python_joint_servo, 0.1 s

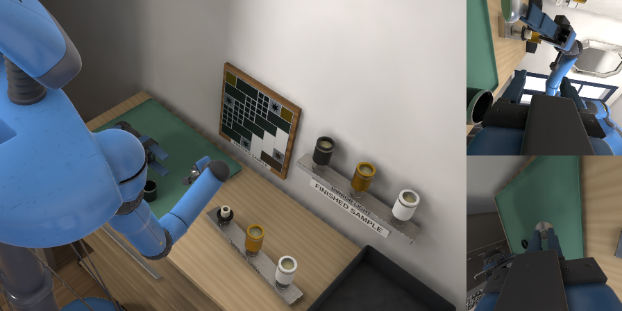R joints -9 12 87 35 -74 14, 572 -8 115, 30 61 -73, -1 -76 -65, 17. L joints 11 9 70 88 -101 -11, 470 70 164, 0 -100 1, 0 1 100, 71. Torso joints 807. Base. Camera -364 -881 1573, 54 42 -73, 68 -73 8
right.servo_j([-0.164, 0.209, 1.523, 0.618, -1.293, 0.248])
right.gripper.move(0.017)
left.servo_j([0.197, 0.153, 1.230, 1.540, -1.764, -0.193])
left.gripper.move(0.071)
torso.move(0.807)
base.move(0.000, 0.000, 0.000)

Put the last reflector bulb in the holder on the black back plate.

right.servo_j([-0.110, 0.145, 1.557, 0.805, -1.277, 0.185])
right.gripper.move(0.012)
